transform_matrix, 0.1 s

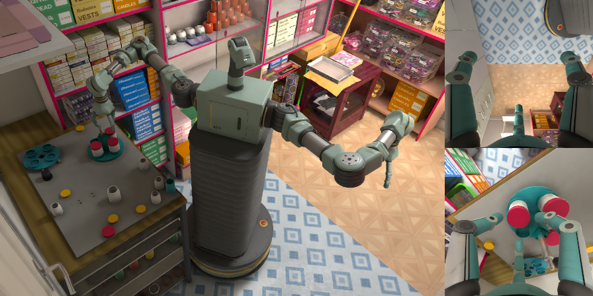R 107 -602 131, 0 0 -100, 100 2 0, 62, tips 0 -39 147, 33 20 147, -33 20 146. L 49 607 244, 0 0 -100, 0 -100 0, 142, tips 0 82 147, 71 -41 147, -71 -41 147. Base. Camera 1146 337 1270, -67 -23 -70, -35 94 3
right matrix: -0.016 1.000 0.000 0.107 1.000 0.016 -0.001 -0.602 -0.001 0.000 -1.000 0.131; gripper: 0.062; thumb: 0.000 -0.039 0.147; index: 0.033 0.020 0.147; middle: -0.033 0.020 0.146
left matrix: 1.000 0.000 -0.002 0.049 0.000 -1.000 -0.001 0.607 -0.002 0.001 -1.000 0.244; gripper: 0.142; thumb: 0.000 0.082 0.147; index: 0.071 -0.041 0.147; middle: -0.071 -0.041 0.147
base: 0.000 0.000 0.000

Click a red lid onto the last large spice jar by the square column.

right matrix: -0.152 0.988 0.003 0.122 0.988 0.152 0.003 -0.593 0.002 0.003 -1.000 0.196; index: 0.033 0.019 0.147; middle: -0.034 0.020 0.146
left matrix: 1.000 0.000 -0.003 0.049 0.000 -1.000 -0.002 0.607 -0.003 0.002 -1.000 0.244
